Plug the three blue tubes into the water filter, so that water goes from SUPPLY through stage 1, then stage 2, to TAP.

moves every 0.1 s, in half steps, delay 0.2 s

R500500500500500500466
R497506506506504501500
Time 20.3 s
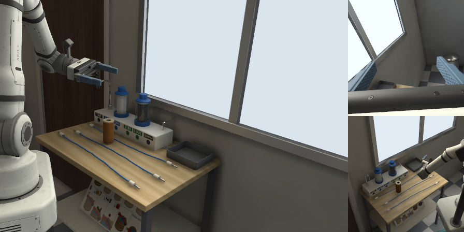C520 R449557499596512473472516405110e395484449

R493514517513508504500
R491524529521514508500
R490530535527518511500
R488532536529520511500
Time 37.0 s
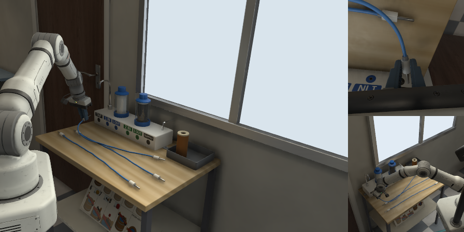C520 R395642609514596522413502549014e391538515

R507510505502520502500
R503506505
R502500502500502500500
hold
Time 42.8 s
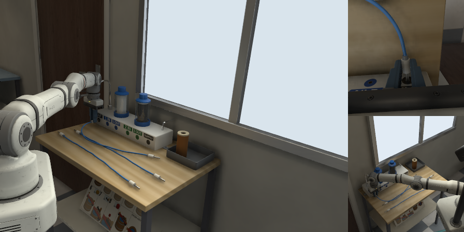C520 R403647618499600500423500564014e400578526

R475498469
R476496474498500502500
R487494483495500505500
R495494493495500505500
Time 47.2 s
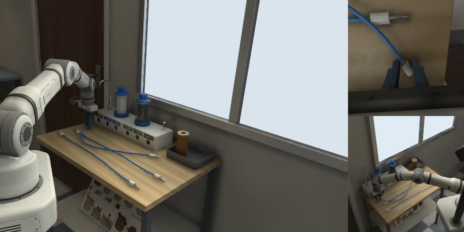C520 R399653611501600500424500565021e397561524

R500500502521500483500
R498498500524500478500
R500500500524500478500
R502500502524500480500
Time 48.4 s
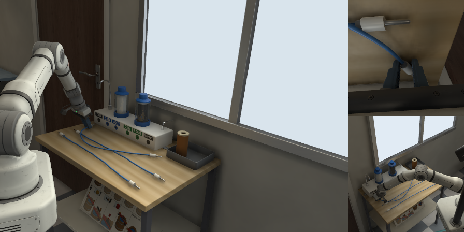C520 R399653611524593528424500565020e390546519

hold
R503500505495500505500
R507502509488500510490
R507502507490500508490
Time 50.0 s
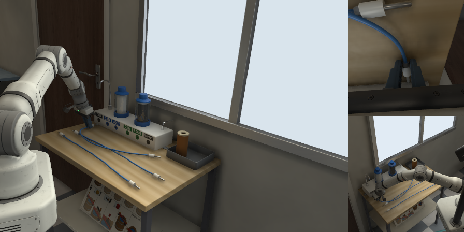C520 R400654612519596522424500565014e392549520

R491474492
R488476490502500498500
R486482489
R485484491500500498500
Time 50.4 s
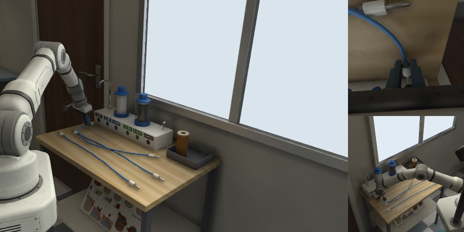C520 R398649611520595524424500565014e391544518

R491492494
hold
hold
hold
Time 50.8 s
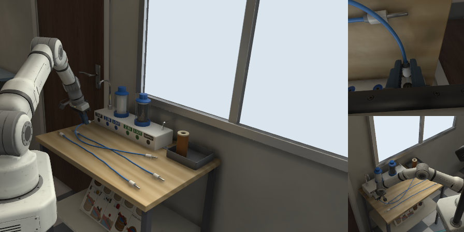C520 R396647609521595524424501564014e389542517

R509500506
R516502513
R519502518
R517500519
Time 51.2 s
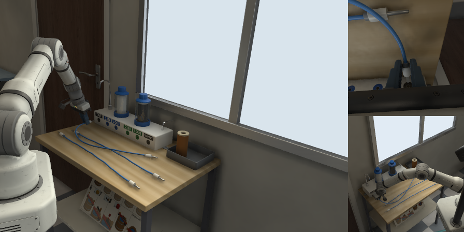C520 R398647611521595524424501564014e390543518

R517498519
R517498519
R515500517
R512500514
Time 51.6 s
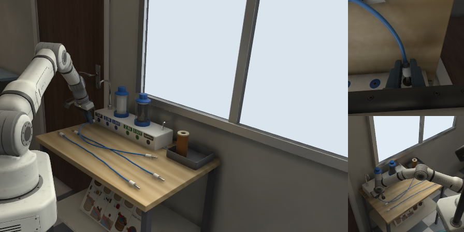C520 R401647615521595524424500564014e392546519

hold
hold
R508496510
R514494515
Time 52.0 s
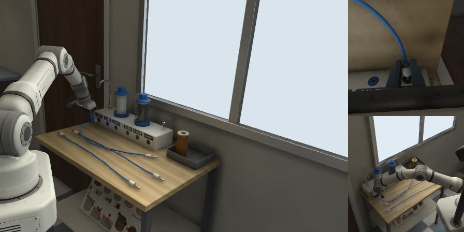C520 R402647616520595523424501565014e393549520

R515494517
R515494517
R514494515505500497500
R515494517507500497500
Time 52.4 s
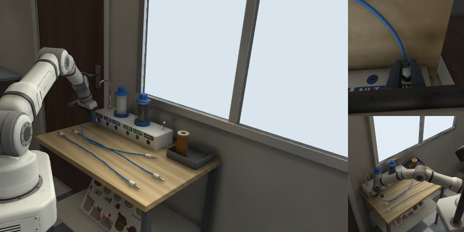C520 R403647618520595522424501564014e394551521

R517494519
R519494522
R521494522
R521494522
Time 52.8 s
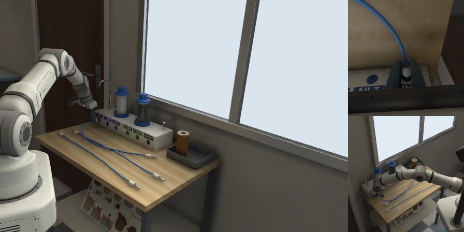C520 R404647618520596522424501564014e394552521

R522494524
R524494526
R526494527
R526494527
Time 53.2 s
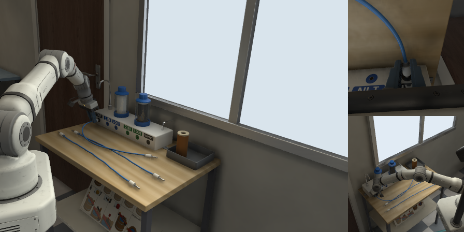C520 R404647619519596522424501565015e394554522

R526494527
R526494527
R526494527
R526494527
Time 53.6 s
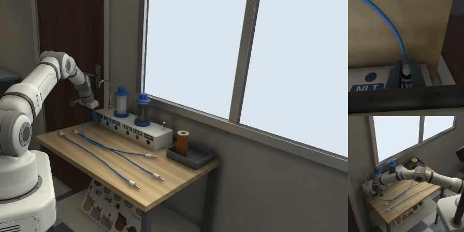C520 R405647619519596521424501565015e395555522

R526494527
hold
hold
hold
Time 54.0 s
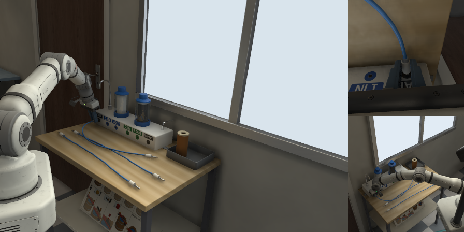C520 R406647621519596522424501565014e395556522

R519494520507500495500
R521494522
R521494522
R521494520
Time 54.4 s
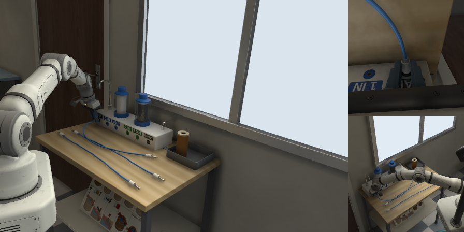C520 R406647621520595522424501564014e395556522

R519494520
R521494522
hold
hold
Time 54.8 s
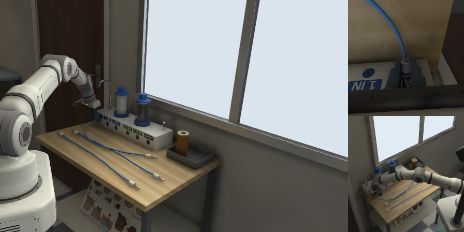C520 R407647622520596522424501564014e396558523

R514494515
R509494508
R502494500
R499494496
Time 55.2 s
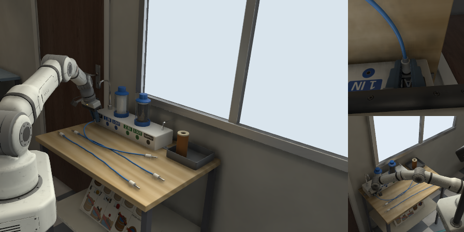C520 R407647622520595522424501564014e396558523

R497494495
hold
hold
R498494498500500498518
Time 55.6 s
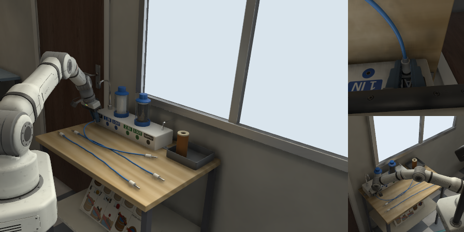C520 R407648622521595525423500564014e395554522

R500494498
hold
hold
hold
hold
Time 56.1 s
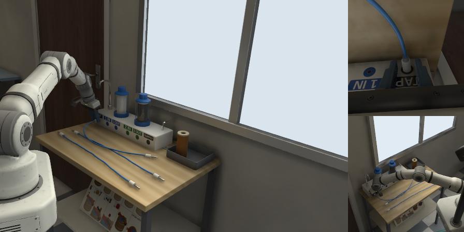C520 R407647622521595525423500564032e395554522

R502476488500504500500
R506454475500508502500
R522450457502518502500
R540464444502530502500
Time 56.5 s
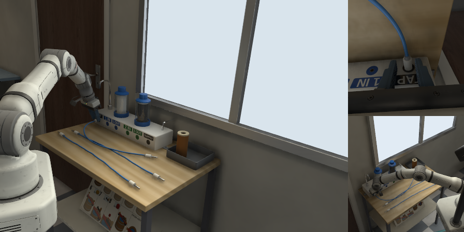C520 R407642619522595524425500567032e395548520

R551474440500536502500
R557478439499536504500
R560482437501536504500
R560486437502536502500
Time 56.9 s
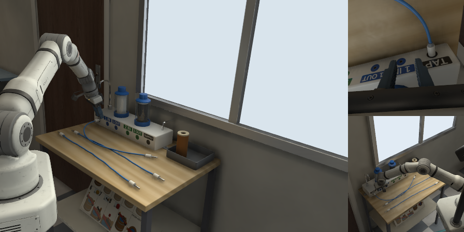C520 R416636608525595520441498581032e398538515

R560486437502536502500
R559486439502536502500
R560486437500536502500
R560486437500536502500
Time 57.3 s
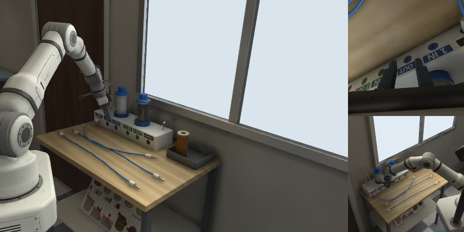C520 R431632593528595514469495595032e406526508

R560486437502536502500
R560486437502536500500
R560486437502536500500
R557486439502536502500
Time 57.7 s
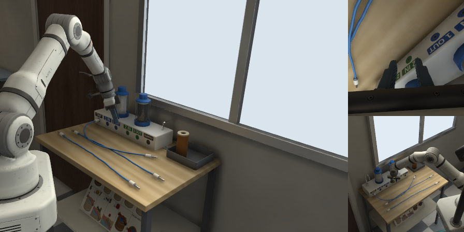C520 R443630581529595508492494600032e410520503

R558486437502536502500
R560488437502536500500
R559486439502536500500
R560486437502536500500
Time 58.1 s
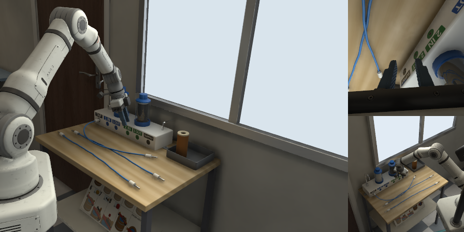C520 R456627568529596501520493598032e417515497

R560488437502536500500
R557492439502536500500
R555498443502534498500
R552506446502530498500
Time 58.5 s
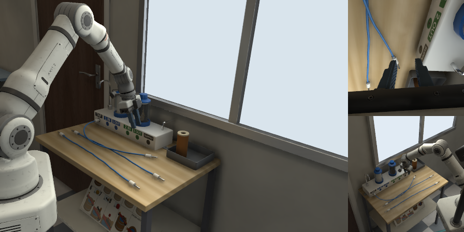C520 R471624553528596494549491587032e425510489

R539520462502524500500
R524530478502516500500
R510522492
hold
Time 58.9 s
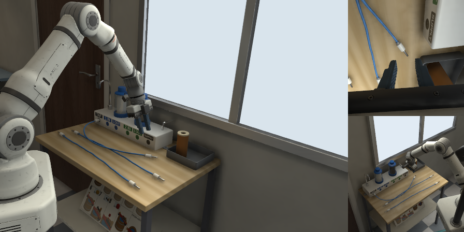C520 R480628544527596491564489576032e430511488

R498500500
hold
R500504500498498500500
R501518496496488499500
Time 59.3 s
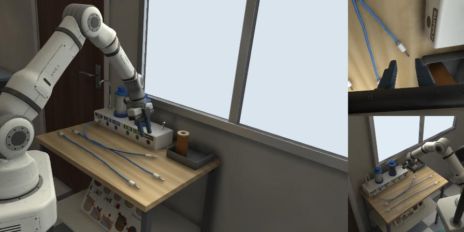C520 R480629544527596491564489576032e430512488

R501536494494476501500
R501546492492468501500
R502550490490464500500
R502550490490464498500
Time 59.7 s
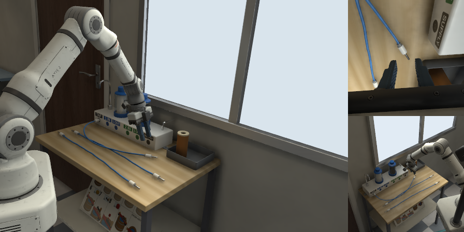C520 R480634543528596491554492584032e431513489

R506550491490466498500
R508550491492470499500
R509546493494478499500
R509538495496488499500
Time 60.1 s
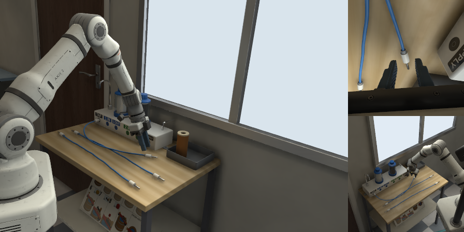C520 R481646541531595492531499595032e433518493

R509528497
R507516497
hold
hold
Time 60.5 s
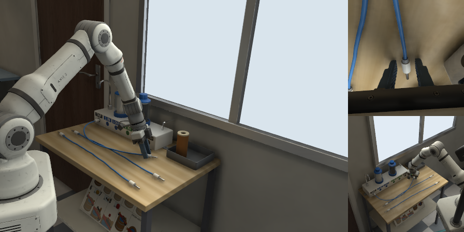C520 R483653540532594492523501597032e436523496

R498500500500500500468
hold
hold
hold
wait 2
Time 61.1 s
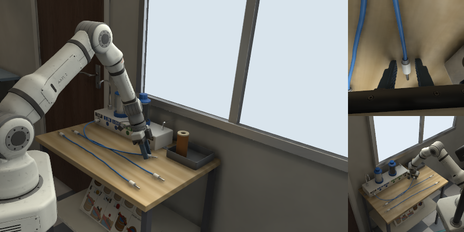C520 R483654540532594492523501597032e436524496

hold
hold
hold
hold
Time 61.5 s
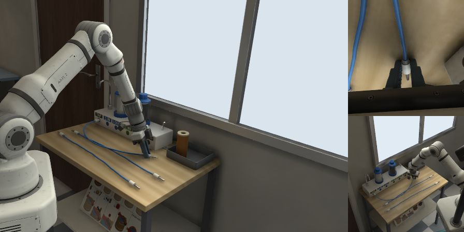C520 R483654540532594492523501597014e436524496

R498480500500494500500
R494460499500486500500
R486452502500476500500
R476458508500468500500
R469466515500464500500
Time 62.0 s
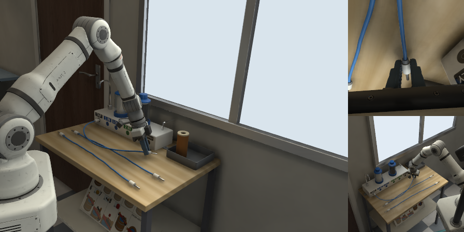C520 R482647540533594496512500599014e434518493

R462472520500464500500
R457480523500464500500
R455488527500462500500
R454494529500462500500
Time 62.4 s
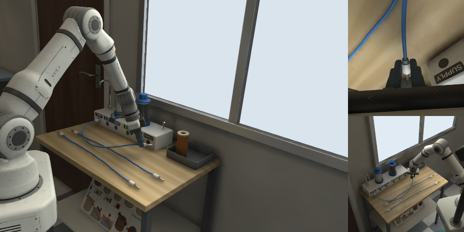C520 R475641543533594503489500599014e430513490

R454498529500462500500
R454502529500462500500
R454504529500462500500
R456506533500462500500
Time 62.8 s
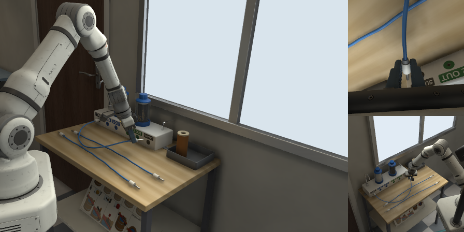C520 R464640550530594514457500590014e424511490

R461510536500464500500
R471518536500466500500
R484522534500468500500
R497522528502474502500
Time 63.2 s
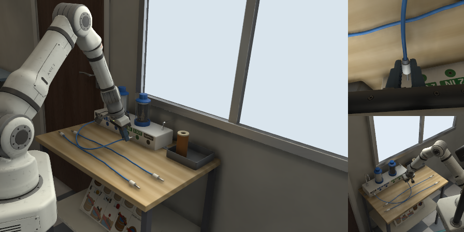C520 R455643557526594521434501575014e421513493

R507520519502482500500
R507512507500490500500
hold
R500498500
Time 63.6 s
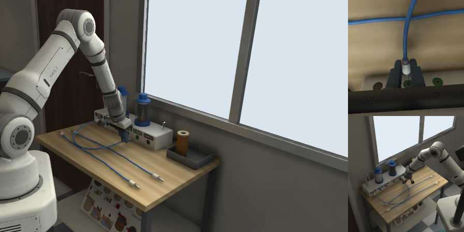C520 R455647562522594525424500565014e423516496

hold
R502500502
R509504508
R516506515
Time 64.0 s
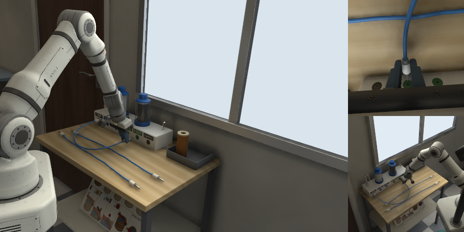C520 R456647562521594525424500565014e423516496

R517506517
R517500519
R517498519
R517500519
